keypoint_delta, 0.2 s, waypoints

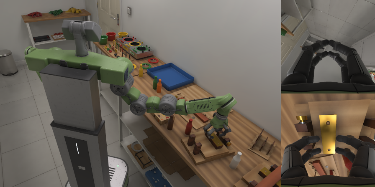R 465 871 792, 0 100 1, -96 1 -29, 38, tips 19 -27 130, 18 27 130, -18 27 130, -18 -27 131. L -745 774 1393, -20 71 68, -73 35 -59, 0, tips 18 8 146, 18 -5 146, -18 -7 146, -18 6 146. Base. Camera 961, 2 59 80, 100 -4 0

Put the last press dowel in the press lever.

R500484548490500500509500501t500504500i500495500m500495500r500505500 L499500500501501500501501500t500498499i500503498m500503499r500497498 B500500500
